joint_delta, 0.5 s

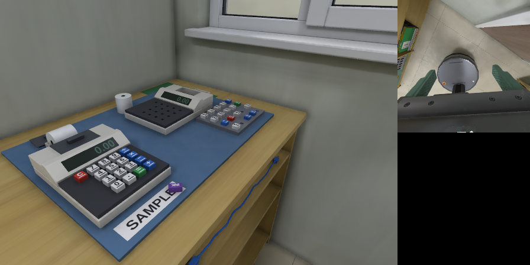R joints 7 21 84 0 75 -7, 492 -120 266, 0 0 -100, 0 -100 0, 110. Torso joints 414. Base. Camera 106 565 377, 86 0 -50, 1 -100 1

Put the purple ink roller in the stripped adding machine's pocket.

R500501499500501500500 B515502518
